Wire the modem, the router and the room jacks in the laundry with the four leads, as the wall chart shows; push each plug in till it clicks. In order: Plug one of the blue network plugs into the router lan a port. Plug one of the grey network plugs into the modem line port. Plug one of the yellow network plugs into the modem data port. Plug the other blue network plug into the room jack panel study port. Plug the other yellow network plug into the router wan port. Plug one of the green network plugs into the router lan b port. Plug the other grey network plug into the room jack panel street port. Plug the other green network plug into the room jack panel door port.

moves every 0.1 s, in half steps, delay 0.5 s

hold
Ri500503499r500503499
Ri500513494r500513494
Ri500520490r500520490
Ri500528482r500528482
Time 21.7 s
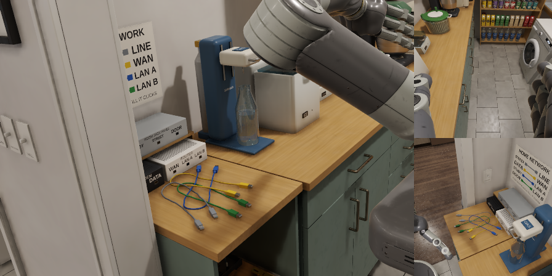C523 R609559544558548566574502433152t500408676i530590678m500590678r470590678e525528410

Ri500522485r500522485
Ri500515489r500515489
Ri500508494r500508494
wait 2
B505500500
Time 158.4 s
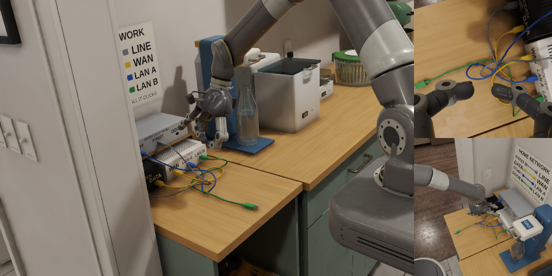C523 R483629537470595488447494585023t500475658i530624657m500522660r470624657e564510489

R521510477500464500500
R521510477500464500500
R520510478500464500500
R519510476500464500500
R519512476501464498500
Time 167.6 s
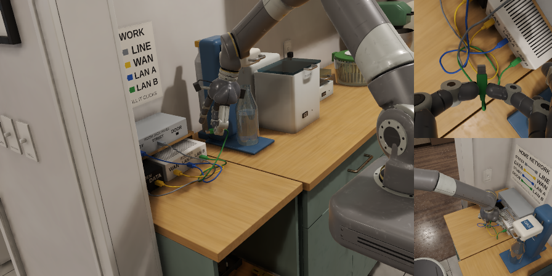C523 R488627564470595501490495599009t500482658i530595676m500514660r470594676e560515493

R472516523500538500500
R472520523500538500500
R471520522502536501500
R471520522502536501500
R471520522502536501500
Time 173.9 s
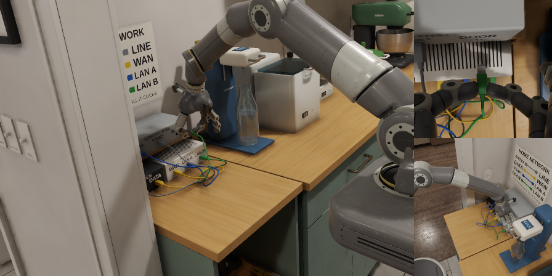C523 R467637582482595524573497568010t500482658i530594677m500515661r470594676e532533491

R489500510
R490500507
R493500506
R492498508
hold
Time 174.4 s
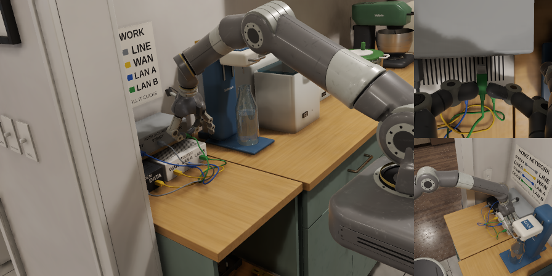C523 R462640587484596525572494569010t500482658i530594677m500515661r470594676e527542494

Rm500490494
Rt500507496m500488494
Rt500508495m500486492
Rt500510494m500485491
Rt500511494m500483490
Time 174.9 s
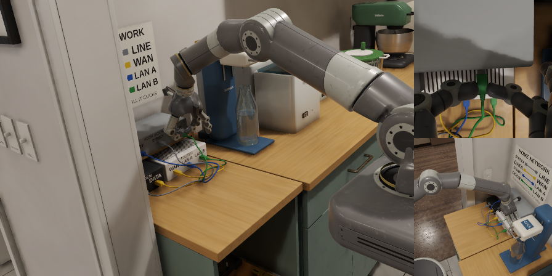C523 R459640589484596525572494569010t500482658i530594677m500515661r470594676e527545496

Rt500512493m500482489
R499500502m500482490
hold
hold
hold
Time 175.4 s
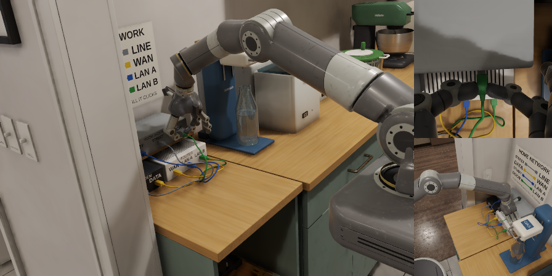C523 R459640589484595525572494570009t500482658i530594677m500514660r470594676e527545496

R496500505t500513492m500480488
R492500508t500515491m500478486
R491500509m500477486
R491500511
R491500511
R490500513
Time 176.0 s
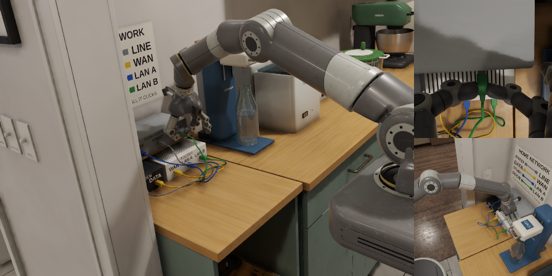C523 R459640589484595525572494570009t500482657i530594677m500514660r470594676e526546496

R490500513
R491500511
R493500510
hold
hold
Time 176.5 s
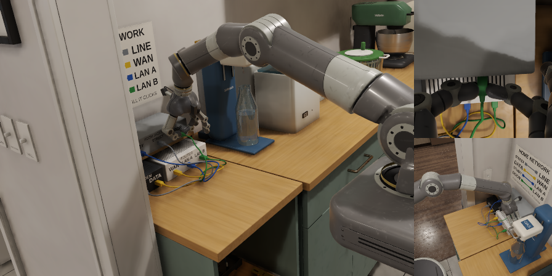C523 R458640590484596525572494570009t500482657i530594677m500514660r470594676e526549497

R497500507t500507496m500488494
R498500504t500499500m500499500
R499500502t500498500m500501500
R499500502t500497500m500502500
Rt500497500m500503500
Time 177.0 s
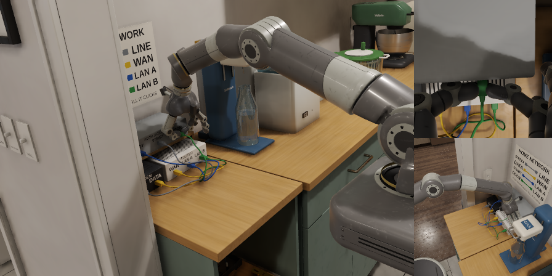C523 R457640590484596525572494570009t500482657i530594677m500514660r470594676e526550497

R503498497t500501500m500500499
R510484491499500502500t500492500i500510495m500509500r500510495
R518466484501500503500t500484501i500517491m500517500r500519489
R531448474504500506500t500484502i500517491m500518502r500520489
R540440463505500509500i500516489r500519487
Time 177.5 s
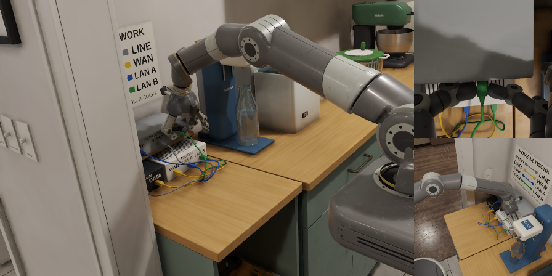C523 R457640591484595525572494570014t500479657i530594677m500516660r470594676e526549497

R552440451505498509500i500512491r500512491
R559448441504498506500i500509492r500508493
R560456433504498506500i500508493r500505496
R561462426503498508500r500503497
R564466425503500508500i500504497
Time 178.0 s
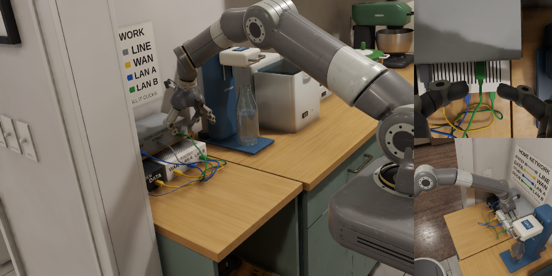C523 R463630585479594528572496569046t500465659i530613667m500534661r470615665e532532490

R565466426503500508500
R559468430503498508500
R555472435503498508500r500501500
R548476447502500505500
R537480455501500503500
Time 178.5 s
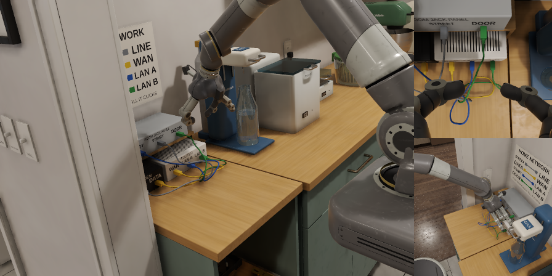C523 R480617567471590532571498570050t500462659i530624657m500535662r470624657e549506474

R520490474499498502500
hold
hold
R499500502
hold
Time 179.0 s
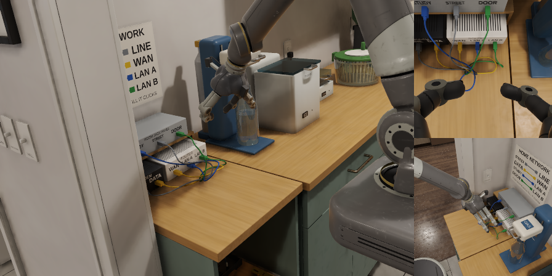C523 R494610550465587536571500571050t500462659i530625657m500535662r470625656e566494459

hold
hold
hold
hold
hold
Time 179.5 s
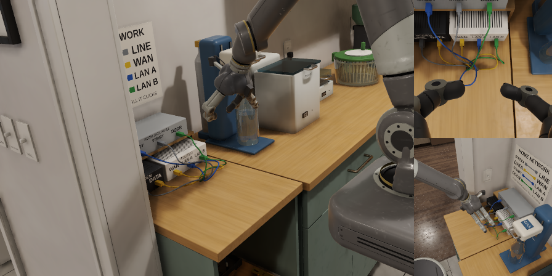C523 R495609549464587535570500572050t500462659i530625657m500535662r470625657e567494458

hold
hold
hold
hold
hold
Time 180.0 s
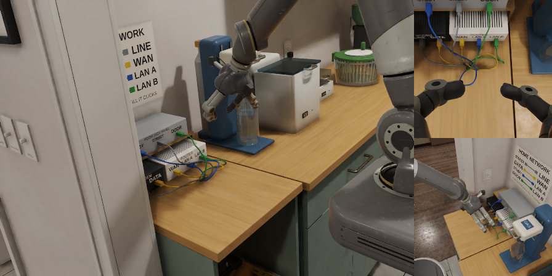C523 R495609549464587535570500571050t500462659i530625657m500535662r470625657e567494458

hold
hold
hold
hold
hold
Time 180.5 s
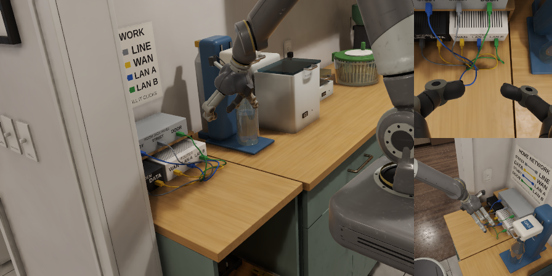C523 R495609549464587535570500571050t500462659i530625657m500535662r470625657e567494458

done
